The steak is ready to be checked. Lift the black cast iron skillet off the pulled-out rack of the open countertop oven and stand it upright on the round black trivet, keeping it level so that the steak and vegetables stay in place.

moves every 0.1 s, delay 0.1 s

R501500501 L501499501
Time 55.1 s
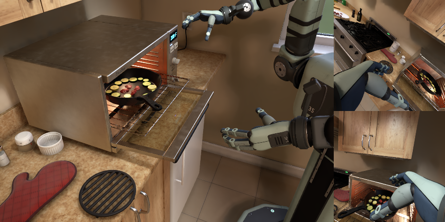C535 R524579491442561445419461543081t513490603i518589604m503590605r489590602e605536463 L541593373465527590585468543081t513510603i518411604m503411605r489410602e646572315

Rt506503501i500503499m500501500
Rt531522501i501508497m500508499r500503499
Rt549548489i503521488m500521494r499511496
Rt542569472i504526481m500528489r497523487
Rt509575460i504523481m500525486r496526483
Rt489554469m500518487
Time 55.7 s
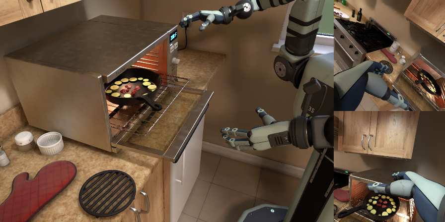C535 R524579491442561445419461543056t566544588i521611591m503614598r488607594e605536463 L541593373465526590585468543081t513510603i518411604m503411605r489410602e646572315

Rt483529482i501504495m501508493r498509492
Rt492509494i500499501m501502498
Rt497502499i499484509m500490507r500497502
Rt501498502i498466509m500470512r502481511
Rt501497503i498457500m500455506r503461511
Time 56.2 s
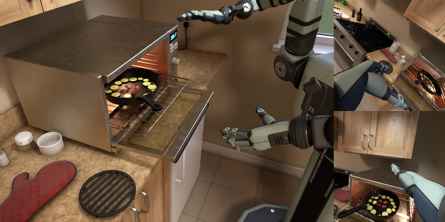C535 R524579491442561445419461543016t551585563i521607593m504620593r485618586e605536463 L541593373465526590585468543081t513510603i518411604m503411605r489410602e646572315

Rt503496503i498468493m500461499r503457501
Ri499485493m500475493r502469496
Ri500495497r501485496
Rr500493497
Rr500496498
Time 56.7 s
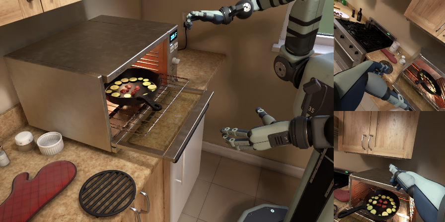C535 R524579491442561445419461543000t554581567i519568588m504572594r489569591e605536463 L541593373465526590585468543081t513510603i518411604m503411605r489410602e646572315

R500501500501499500500
R497503498502498500500
R492508494505497499500
R486514490509494498500
R481519485512491497500
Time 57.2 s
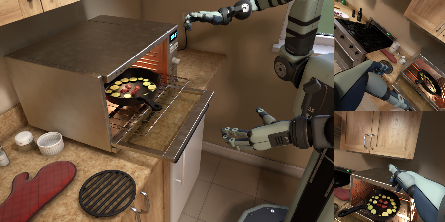C535 R521581489445564447417460538000t554581567i520568588m504571593r489566589e601537462 L541593373465527590585468543081t513510603i518411604m503411605r489410602e646572315

R478524481513489497500
R478527478513488498500e477507499
R478529475513487499500e479506501
R479530472511486499500
R480532468510485499500
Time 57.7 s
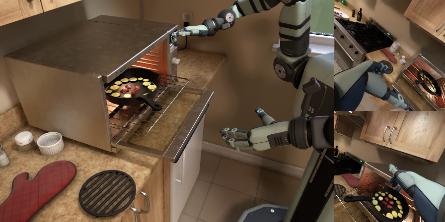C535 R510595477458578453410458509000t554581567i520568588m504571593r489566589e589540462 L541593373465527590585468543081t513510603i518411604m503411605r489410602e646572315

R481533466509485500500e474512498
R482533464508484500500e477512500
R483532467509484499500e475515499
R481531474510485498500e472518495
R480527484511487499500
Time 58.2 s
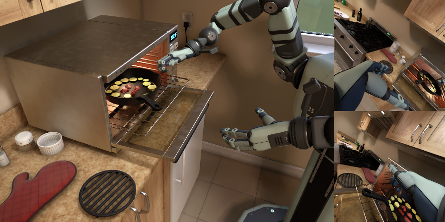C535 R501611461471585456411460480000t554581567i520568588m504571593r489566589e578546461 L541593373465526590585468543081t513510603i518411604m503411605r489410602e647572315

R478523493512490499500
R480518500511492500500
R483513503510494501500
R487508504507497501500
R491504503505498500500
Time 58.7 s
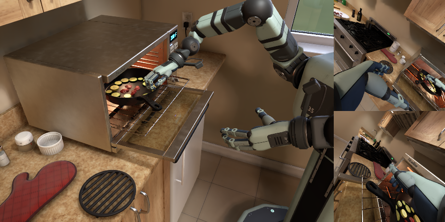C535 R489624457479594471416468456000t554581567i520568588m504571593r489566589e566555460 L541593373465527590585468543081t513510603i518411604m503411605r489410602e647572315

R496502502
hold
hold
R502499501500500501500
hold
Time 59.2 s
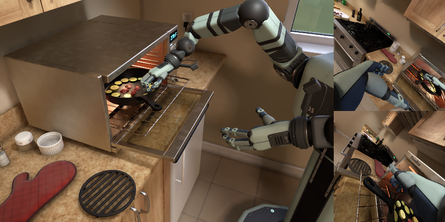C535 R487625458480594474417470454000t554581567i520568588m504571593r489566589e565556460 L541593373465526590585468543081t513510603i518411604m503411605r489410602e647572315

R499501500
R491511499498501499500
R484521498497501498500
R485525498497501498500
R489524498
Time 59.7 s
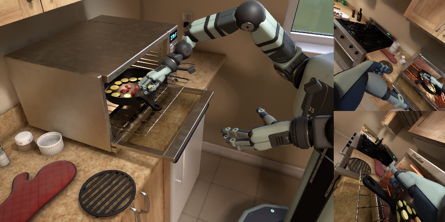C535 R483630457481594472416470455000t554581567i520568588m504571593r489566589e560561462 L541593373465526590585468543081t513510603i518411604m503411605r489410602e647572315

R494522498499500500500
R498519498
R502517499
R504515500i500495498m500494498r500495498
R506512501i499489494m500487493r501489494
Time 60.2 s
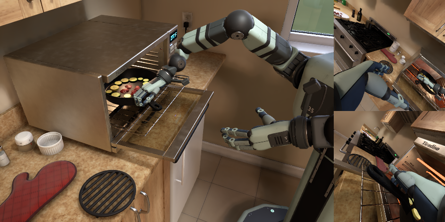C535 R480640456481594470416469456000t554581567i520568588m504571593r489566589e556566463 L541593373465527590585468543081t513510603i518411604m503411605r489410602e647572315

R507509502i499490494r501489493
R508505503i499491493m500489492r501490493
R507504503i500492492m500491492r500491492
Ri500493492m500492491r500492491
R502504501i500494492m500493491r500501501
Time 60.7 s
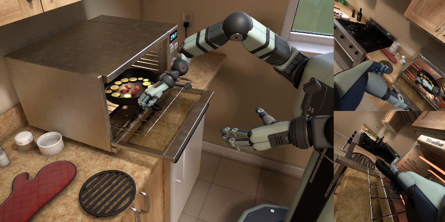C535 R482644456481593470416469456000t553582565i519552577m504553581r490550578e555566463 L541593373465526590585468543081t513510603i518411604m503411605r489410602e647572315

Ri500495492m500495491
R501504501i500497496m501494490
Ri500500499m500498497r500499499
R501504501i500499499m500500499
R501504501m500499499r500498498e498506495
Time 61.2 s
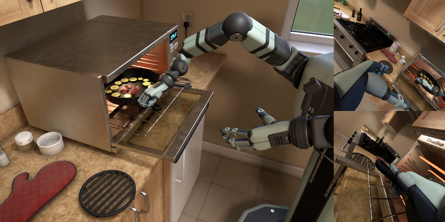C535 R482644456481593470416469456000t553582565i519548571m504546570r490551579e555567463 L541593373465526590585468543081t513510603i518411604m503411605r489410602e647572315

R500504500i500499498m500499498r500497497
R500505500i500498497m500499497r500497497
R500505500m500499497r500497497
R500505500i500498497m500499497r500497497
R500505500m500499497 L500500501
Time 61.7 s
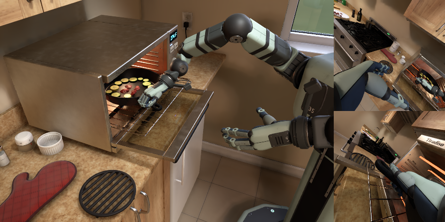C535 R482644456481593469416468456000t554582565i519546569m504545568r490548575e554568462 L542593373465526590585468543081t513510603i518411604m503411605r489410602e647572315

R500505500i500499497m500499497r500498498
R500505500i500499497m500499497r500498498
R499505500502500500500i500499497m500499497r500498497
Ri500499497m500499497
R500504500i500499497m500499497r500498497
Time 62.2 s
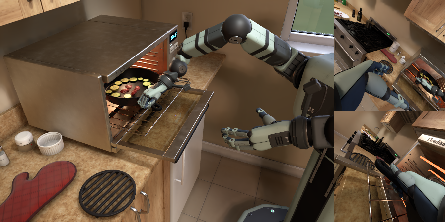C535 R481645455480593470416468456000t553583565i519544566m504543565r489545571e554568462 L541593373465526590585468543081t513510603i518411604m503411605r489410602e646572315

R500504500502501500500i500499497
R499504500504501502500m500499497r500499497
R498503501507500504500i500499497r500499497
R497503502511499507500m500499497
R497502503514498510500i500499497r500499497
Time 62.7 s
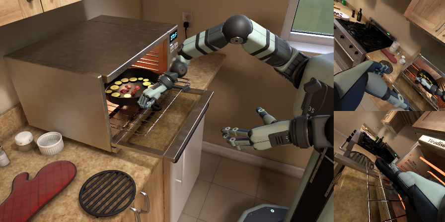C535 R480645456477594474417467454000t553584562i519542565m504541565r490544567e555568460 L542593373465526590585468543081t513510603i518411604m503411605r489410602e646572315

R497502503516498512500
R497501503517498512500m500500495r500499497
R497498503518498512500
R498493504518497512500
R499488504517497512500r500500493
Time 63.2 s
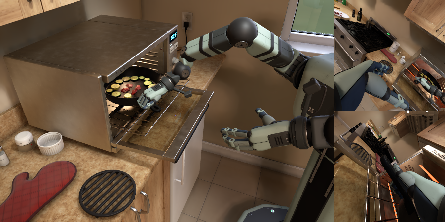C535 R478644456461592491425463445000t546588559i518541567m504539568r490541572e558569452 L541593373465527590585468543081t513510603i518411604m503411605r489410602e647572315

R499484504515498510500
R500479503513499508500e513491487
R501475502512499507500r500501487e514486493
R503473500510499507500
R506469500512499507500r499501486
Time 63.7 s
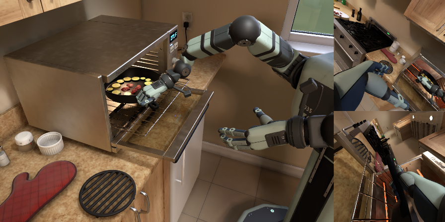C535 R476639458456590496429462440000t538592557i518541568m504538572r491539577e561564453 L540593374465527590585468543081t513510603i518411604m503411605r489410602e647572315

R506472499514500506500
R505477498512500505500
R504483498510500504500
R504488498508500502500
R503490499
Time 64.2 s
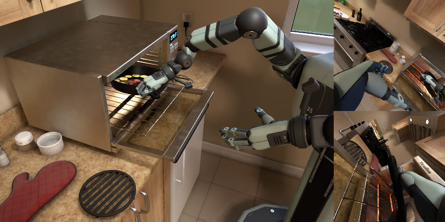C535 R477632458455589497429462440000t531593557i518540569m504537574r490540576e564560453 L541593373465527590585468543081t513510603i518411604m503411605r489410602e647572315

hold
hold
hold
R504498500512500502500
R505504501514500500500
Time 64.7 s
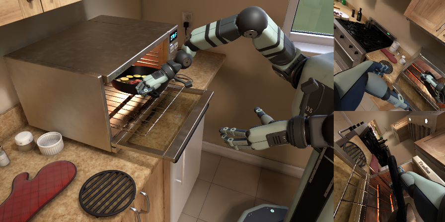C535 R477631458455589496429462441000t532593557i518540569m504537574r490540576e564560453 L541593373465527590585468543081t513510603i518411604m503411605r489410602e647572315

R505508501515499499500
R504508501515499498500
R503507501514499499500
R504508502514500499500
R504508502515500499500
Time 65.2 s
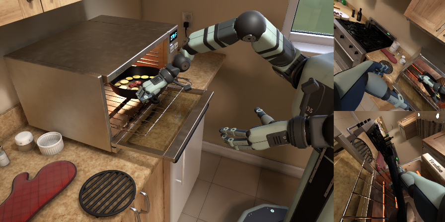C535 R477639458462592503427472437000t533593557i518540569m504537574r490541576e562564451 L541593373465527590585468543081t513510603i518411604m503411605r489410602e647572315

R504507501515499499500
R504502500512499500500m500503486
R503502500501499498500t516491507i500500494m500502488r500498489
R503500500496500498500t518490508i500501497m500503492r500498491
R503500500497500498500t514492507i500504501m500508500r500502496
